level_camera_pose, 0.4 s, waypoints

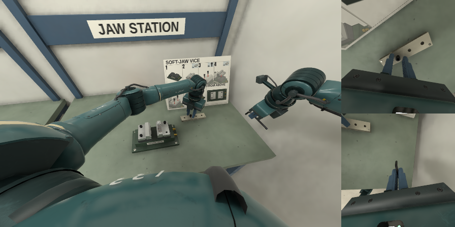R 346 346 325, 10 93 36, 86 -26 44, 5. L 119 484 460, -2 100 1, 83 2 -56, 24. Base. Head 20 46. Camera 521, 0 72 69, 100 0 0
R587586331510593536586474544005 L530621365498600501583502444024 B500500500 E500500

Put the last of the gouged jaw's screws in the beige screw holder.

R586586331510593536586474544000 L529618364499600501583501444024
